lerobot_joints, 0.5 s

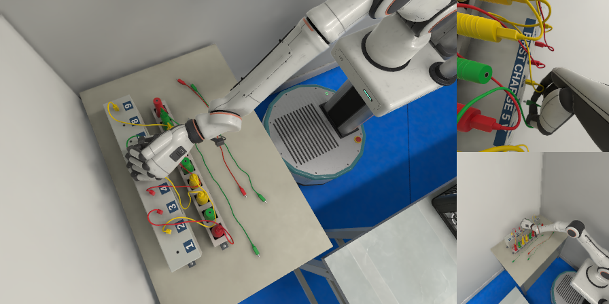R joints -3 54 81 20 -33 -70, 949 -21 180, 67 -60 -43, 70 71 9, 0, tips 22 53 154, 26 79 158, 9 64 88, -14 61 79, -32 59 71. Torso joints 580. Base. Camera 849 273 891, -20 -25 -95, -89 45 7
{"j1.pos": -2.8, "j2.pos": 54.2, "j3.pos": 80.7, "j4.pos": 20.2, "j5.pos": -32.8, "j6.pos": -70.3, "grip.pos": 0, "thumb_x.pos": 22.3, "thumb_y.pos": 52.7, "thumb_z.pos": 153.8, "index_x.pos": 25.8, "index_y.pos": 79.2, "index_z.pos": 157.6, "middle_x.pos": 9.1, "middle_y.pos": 64.0, "middle_z.pos": 87.9, "ring_x.pos": -14.0, "ring_y.pos": 61.2, "ring_z.pos": 78.9, "little_x.pos": -31.5, "little_y.pos": 59.4, "little_z.pos": 71.4, "t1.pos": 579.8, "forward.pos": 0.0, "left.pos": 0.0, "turn_left.pos": 0.0}

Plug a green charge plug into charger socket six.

{"j1.pos": -2.9, "j2.pos": 55.1, "j3.pos": 80.2, "j4.pos": 21.0, "j5.pos": -32.4, "j6.pos": -71.9, "grip.pos": 0, "thumb_x.pos": 25.2, "thumb_y.pos": 63.4, "thumb_z.pos": 149.5, "index_x.pos": 28.0, "index_y.pos": 67.1, "index_z.pos": 150.6, "middle_x.pos": 9.0, "middle_y.pos": 63.9, "middle_z.pos": 87.8, "ring_x.pos": -14.2, "ring_y.pos": 61.3, "ring_z.pos": 78.8, "little_x.pos": -30.9, "little_y.pos": 59.4, "little_z.pos": 71.5, "t1.pos": 579.8, "forward.pos": 0.0, "left.pos": -0.1, "turn_left.pos": 0.0}
